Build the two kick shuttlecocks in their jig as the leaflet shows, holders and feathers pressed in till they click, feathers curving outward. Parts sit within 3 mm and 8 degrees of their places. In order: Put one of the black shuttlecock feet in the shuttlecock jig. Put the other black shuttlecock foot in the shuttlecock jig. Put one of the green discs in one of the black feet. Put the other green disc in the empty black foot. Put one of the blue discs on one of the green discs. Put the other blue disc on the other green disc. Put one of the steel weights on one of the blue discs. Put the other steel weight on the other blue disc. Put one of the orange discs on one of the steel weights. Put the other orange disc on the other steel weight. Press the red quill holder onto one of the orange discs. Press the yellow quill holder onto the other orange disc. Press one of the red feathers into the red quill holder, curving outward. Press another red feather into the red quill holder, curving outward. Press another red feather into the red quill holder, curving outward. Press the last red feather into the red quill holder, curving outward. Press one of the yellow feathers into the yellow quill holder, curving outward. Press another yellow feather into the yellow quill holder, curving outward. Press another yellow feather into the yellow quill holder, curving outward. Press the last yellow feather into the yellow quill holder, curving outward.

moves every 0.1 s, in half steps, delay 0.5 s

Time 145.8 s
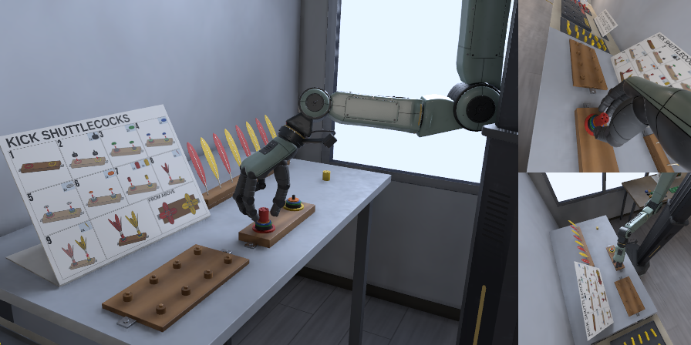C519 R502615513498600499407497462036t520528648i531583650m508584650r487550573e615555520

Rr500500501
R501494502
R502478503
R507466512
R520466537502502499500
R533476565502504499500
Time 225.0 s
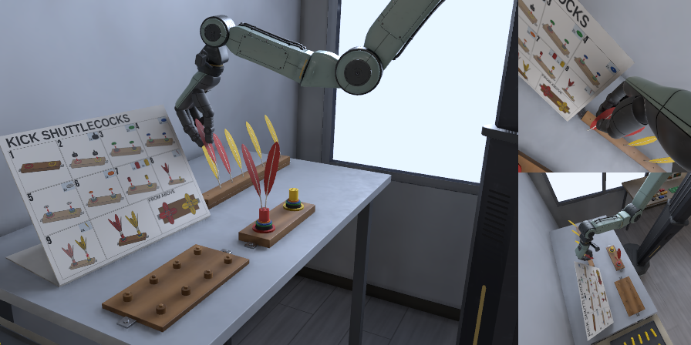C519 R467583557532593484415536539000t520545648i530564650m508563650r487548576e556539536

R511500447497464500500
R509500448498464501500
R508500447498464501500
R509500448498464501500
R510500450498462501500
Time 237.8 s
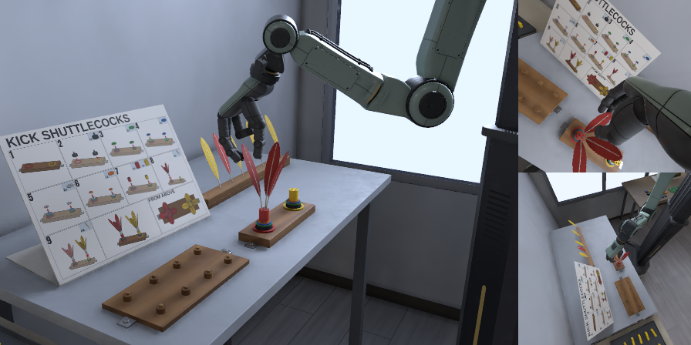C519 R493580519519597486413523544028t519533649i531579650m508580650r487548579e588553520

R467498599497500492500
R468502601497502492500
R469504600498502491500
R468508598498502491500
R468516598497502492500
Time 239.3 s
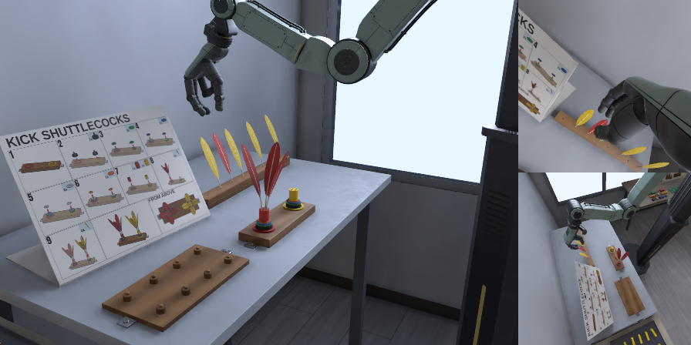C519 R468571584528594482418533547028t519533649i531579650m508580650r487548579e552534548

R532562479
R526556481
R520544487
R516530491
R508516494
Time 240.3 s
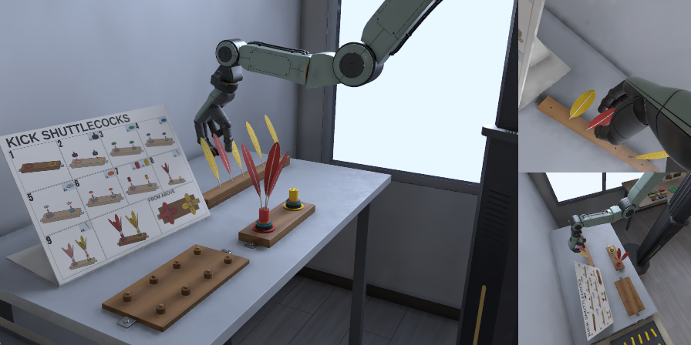C519 R474601590532593481420537547028t519533649i531579650m508580650r487548579e558537549

Rt500505500i500495500m500496500
Rt500504500i500495500m500496500
Rt500504500i500495500m500496500
Rt500504500i500495500m500496500
Rt500504500i500495500m500496500
Rt500505500i500495500m500496500
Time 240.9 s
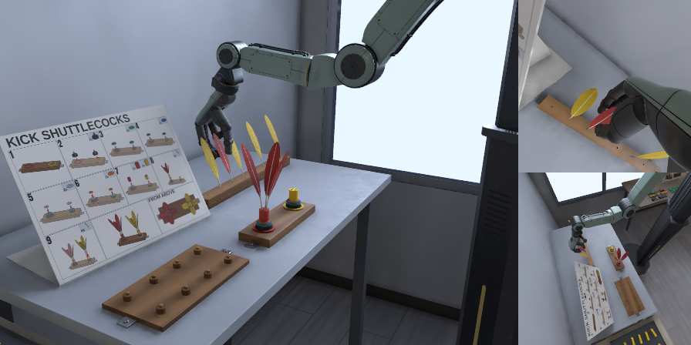C519 R474601590532593481420537547021t519536649i531576650m508577650r487548579e558537549

Rt500505500i499495500m500495500
Rt500505500i499495500m500495500
Rt500505500m500495500
Rt500501500i500499500m500500499
Rt500503498i500498499m500500499r500500499
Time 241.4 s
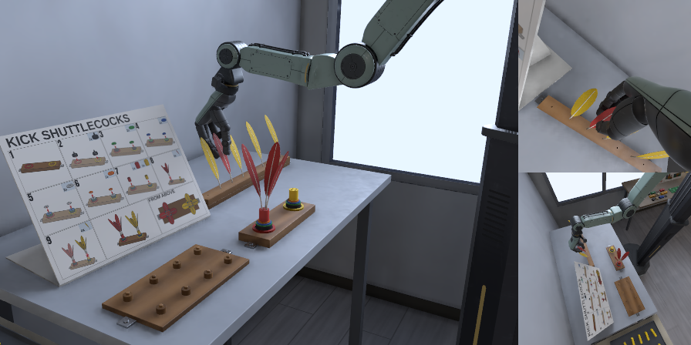C519 R474601590532593481420537547008t519543649i531568650m508571650r487548579e558537549

Rr500500498
Rr500501497
hold
hold
R500482503
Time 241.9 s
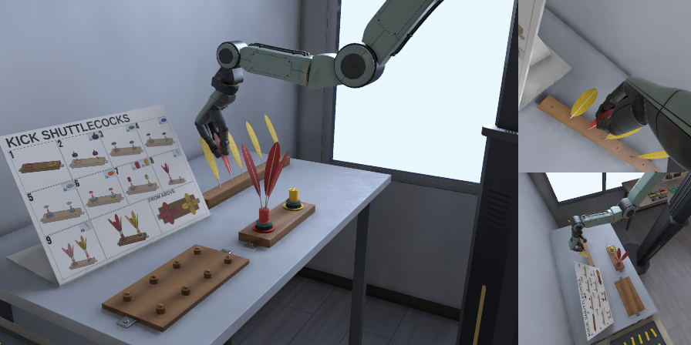C519 R474601590532593481420537547000t519546649i531563651m508566650r487548579e558537549

R500462503
R503446500
R512440493
R531442475499496498500
R544450455499490498500
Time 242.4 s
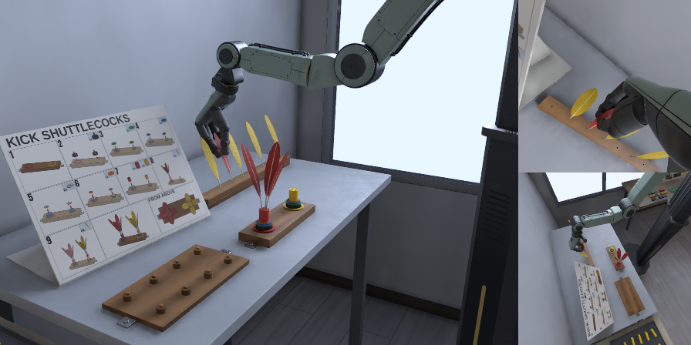C519 R474600590532593481420537547000t519546648i531563650m508567650r487549576e558537549

R530470436500480500500
R507488422500470500500
R495498419499466498500
R490500420499464498500
R490500423498464501500
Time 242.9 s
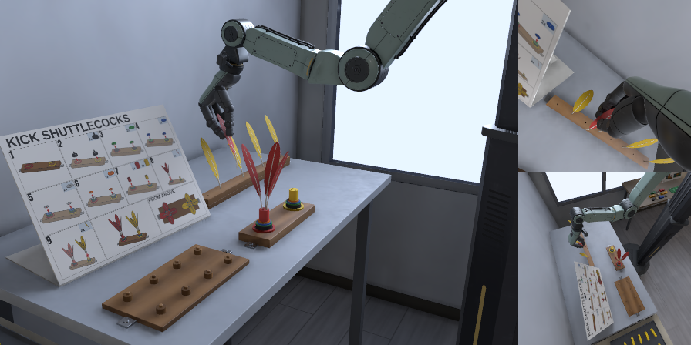C519 R479586586532593482419536546000t519546648i531563650m508567650r487549576e560539547

R491500424500466503500
R493500423500466503500
R493500420498466501500t501503500r500500499
R492500422498466501500
R490500423498466501500
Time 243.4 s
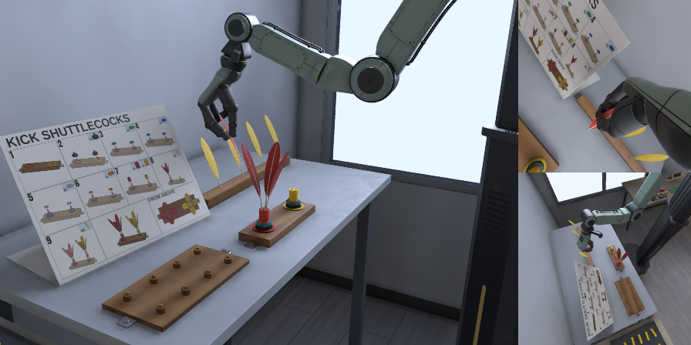C519 R480583566535594493409535520000t519546648i531563650m508567650r487549576e565544539

R491500424500466503500
R491500424500466503500
R494500425500466500500
R495498426500466500500
R503498430500464503500
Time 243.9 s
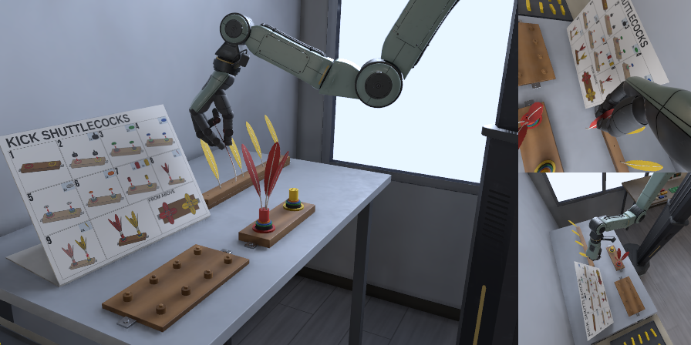C519 R478583545533594505406533489000t519546649i531563650m508567650r487549575e566545532

R515500439500466503500
R529500449500466503500
R541500455498466501500
R553500461498468501500
R557502463498470501500
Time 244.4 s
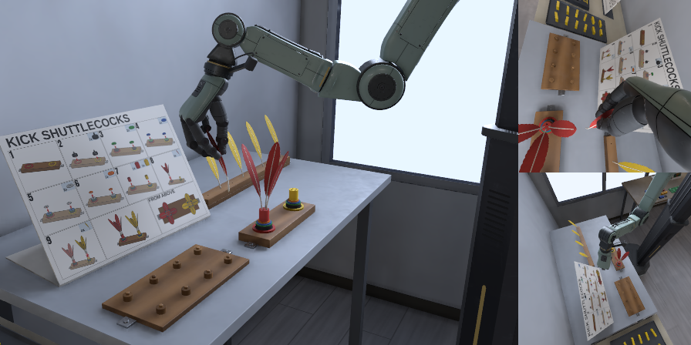C519 R476583524528595516415533459000t519547649i531563650m508567650r487549575e564545525

R557502466500476500500
R553504468500484500500
R544506475500490500500
R534504482
R517502492
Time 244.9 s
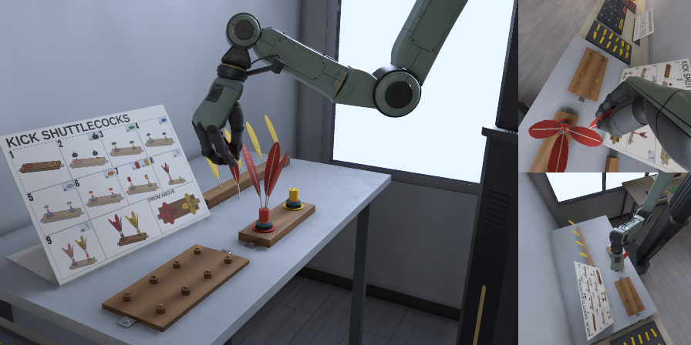C519 R486583511519595524432531433000t519547649i531563650m508567650r487549575e571548521

R503502498
hold
R500500500499500498500
hold
hold
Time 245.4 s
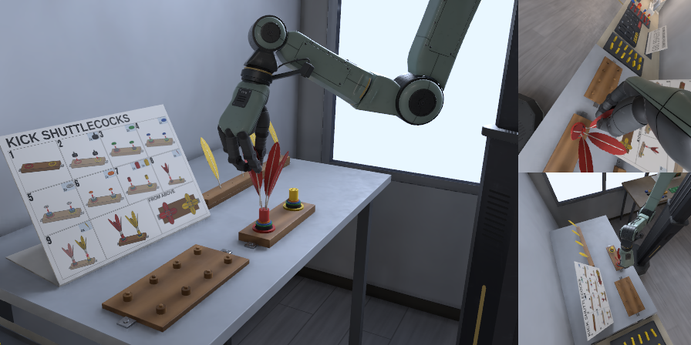C519 R498584504515595527440530426000t519547649i531563650m508567650r487549575e582552519

R505504506
R508510511
R506510508
R502506503
R498506501
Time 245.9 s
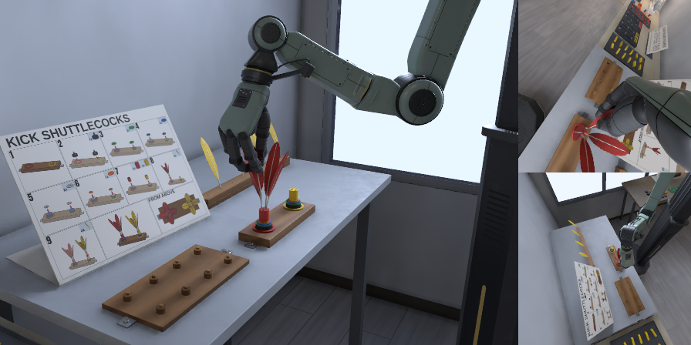C519 R498584504516595526440530426000t519547649i531563650m508567650r487549575e582552519

R498508501
R498512501
R500514500
hold
hold
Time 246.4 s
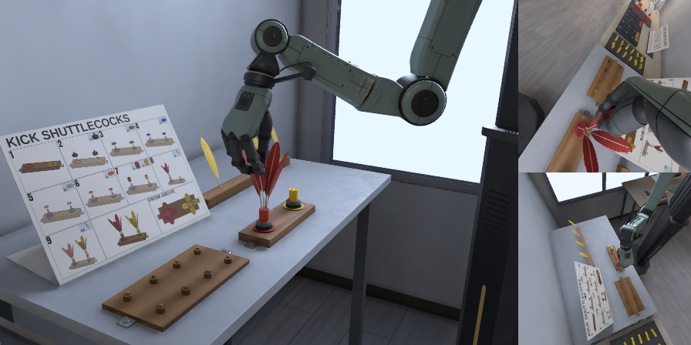C519 R499586506516595526440530426000t519547649i531563650m508567650r487549575e584553520

R500500500
hold
Rt502506498i499497499m500497499
R498500501500502500500t503515494i498493497m500493497r500500499
R497500500502504499500t504525490i497488495m499489495r500500497
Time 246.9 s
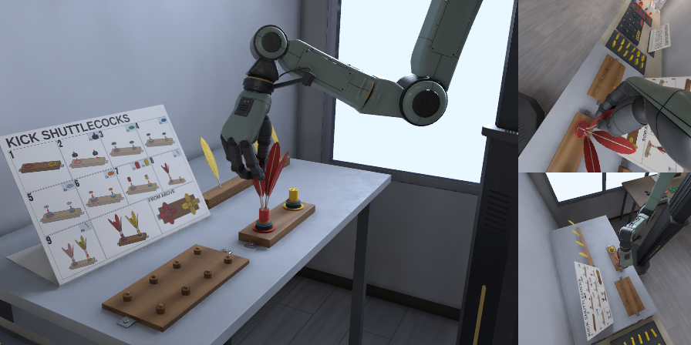C519 R499588506516595526440531426000t519547649i531563650m508567650r487549575e585553520

Rt504530486i496485493m498486493
Rr500501497
Ri496485493r500501497
Rt505529487i497484493r500501497
Rr500501497
hold
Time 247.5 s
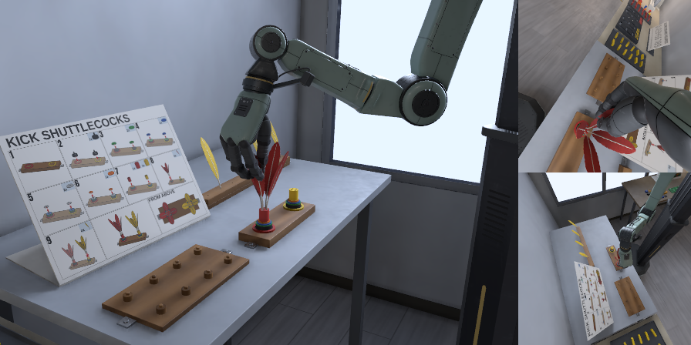C519 R498588506517595527439531427000t520549648i531563650m508565649r487549573e584553519

hold
hold
R500500500497496500500
R501498502496492498500
R501502502496492498500
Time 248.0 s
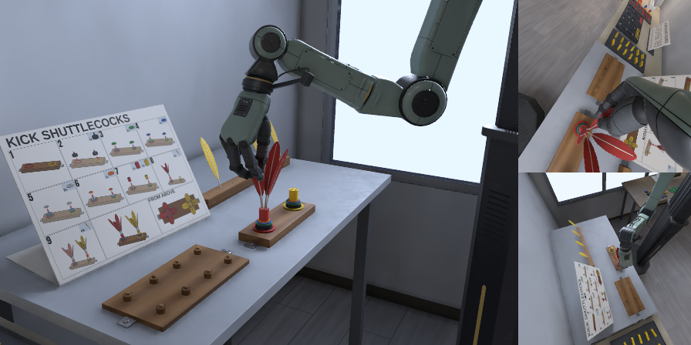C519 R499588506517595527439531427000t520549648i531563650m506564649r487551568e584553519

R501508502496494498500
R504514502
R504516505
R505520506
R506526508
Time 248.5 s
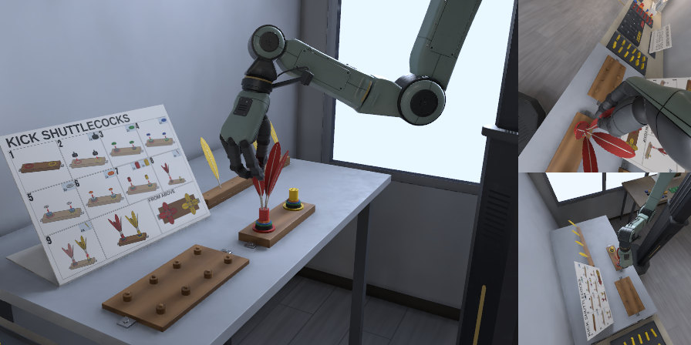C519 R499588506517595525442530424000t520549648i531563650m506564649r487551568e584552520

R506526508
hold
hold
R505516506
R504508505
